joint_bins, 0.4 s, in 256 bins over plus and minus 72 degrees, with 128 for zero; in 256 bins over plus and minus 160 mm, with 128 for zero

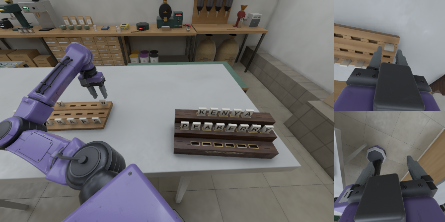R joints 166 51 29 61 8 -156 71, 431 -519 1386, 0 0 -100, -17 -99 0, 94. L joints 99 121 102 98 -38 -141 78, 220 666 1142, 0 0 -100, 74 -68 0, 42. Torso joints 837. Base. Head 45 46. Camera 107 57 1554, 49 49 -72, 71 -71 0

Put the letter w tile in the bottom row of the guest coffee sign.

128 128 128 128 128 128 128 255 135 131 117 131 117 137 122 113 128 128 128 128 128 128
